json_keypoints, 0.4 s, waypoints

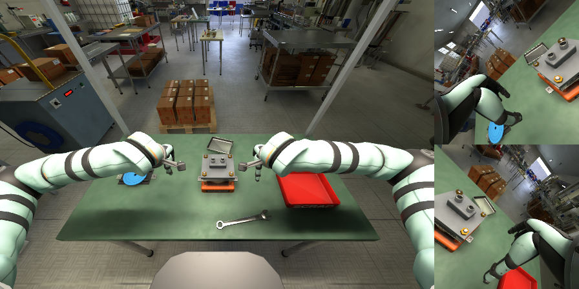R 402 -131 195, 0 -1 -100, 100 -8 0, 61, tips 13 -11 103, 13 89 104, 5 37 62. L 403 155 194, 0 1 -100, -100 -8 0, 24, tips 13 -12 105, 13 -61 106, 5 -36 63. Base. Head 0 42. Camera 117 0 598, 69 0 -73, 0 -100 0
{"right": {"points": [401.9, -129.7, 314.9, 361.6, -127.2, 194.9, 442.1, -133.8, 195.0], "thumb": [12.8, -10.6, 103.2], "index": [13.0, 88.8, 103.9], "middle": [5.0, 36.6, 62.4]}, "left": {"points": [403.3, 154.3, 313.9, 381.0, 153.3, 193.9, 425.1, 156.8, 193.8], "thumb": [13.0, -11.8, 104.6], "index": [13.1, -60.9, 105.5], "middle": [5.3, -36.4, 62.7]}, "base": [0.0, 0.0, 0.000], "head": [0.001, 0.734]}

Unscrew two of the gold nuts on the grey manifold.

{"right": {"points": [402.2, -130.4, 315.3, 362.2, -127.8, 195.3, 442.2, -134.3, 195.3], "thumb": [12.6, -10.3, 103.3], "index": [13.6, 89.0, 104.3], "middle": [4.8, 36.4, 62.9]}, "left": {"points": [399.7, 121.1, 315.2, 389.5, 120.2, 195.3, 409.4, 122.1, 195.2], "thumb": [13.6, -26.5, 102.6], "index": [13.6, -48.5, 102.5], "middle": [5.3, -36.4, 61.2]}}
